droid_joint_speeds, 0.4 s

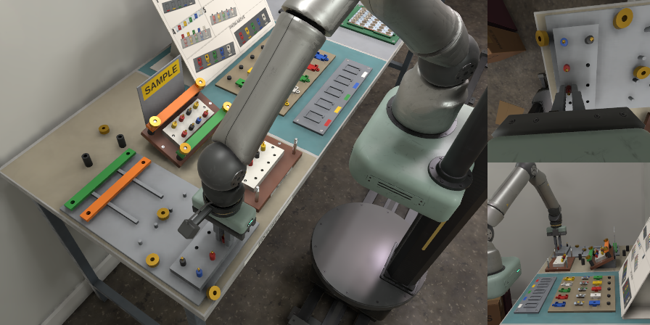R joints -55 44 17 93 -17 45 -10, 259 520 45, 0 0 -100, 100 -1 0, 11. Torso joints 499. Base. Camera 18 841 755, 34 -54 -77, -84 -55 2

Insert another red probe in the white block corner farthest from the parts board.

[0.25, -0.29, 0.05, 0.30, 0.05, -0.01, -0.19, 0.94, 0.000, 0.000, 0.000, 0.000]
